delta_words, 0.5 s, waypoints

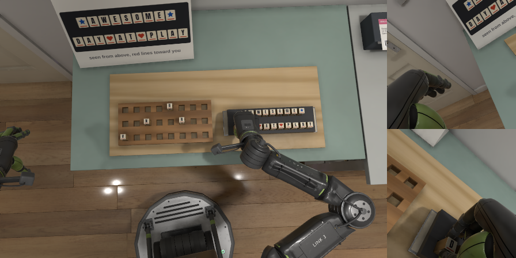R 143 1002 161, 0 100 0, -4 0 100, 6, tips 15 31 124, 16 60 125, 7 45 63, -10 43 56, -22 41 51. L -459 816 59, 0 100 0, 20 0 -98, 96, tips 15 12 123, 21 -106 124, 4 -106 125, -13 -107 122, -28 -104 102. Base. Camera 1060, -1 99 15, 100 1 0

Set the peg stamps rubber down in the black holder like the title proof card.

R up 9 tipaway 0 open 32t500478500i499525500m500499504r500499504l501498505 L right 0 B500500500
